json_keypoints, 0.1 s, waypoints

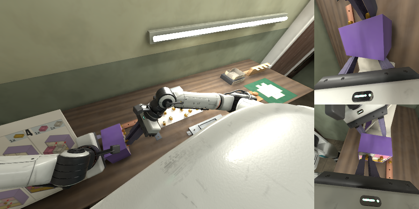R 357 -40 88, 9 65 -76, 99 -14 0, 12. L 415 73 56, 52 -8 -85, -84 12 -52, 70. Base. Camera 135 -42 551, 54 -36 -76, -55 -84 0
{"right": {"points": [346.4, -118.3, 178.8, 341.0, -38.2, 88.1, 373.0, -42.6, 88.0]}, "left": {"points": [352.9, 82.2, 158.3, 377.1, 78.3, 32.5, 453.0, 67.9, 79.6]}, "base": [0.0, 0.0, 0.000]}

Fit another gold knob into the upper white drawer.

{"right": {"points": [345.9, -116.5, 177.2, 335.9, -35.2, 87.0, 377.9, -40.8, 87.2]}, "left": {"points": [352.6, 82.5, 159.0, 377.2, 78.7, 33.3, 452.9, 67.4, 80.6]}, "base": [0.0, -0.1, 0.000]}
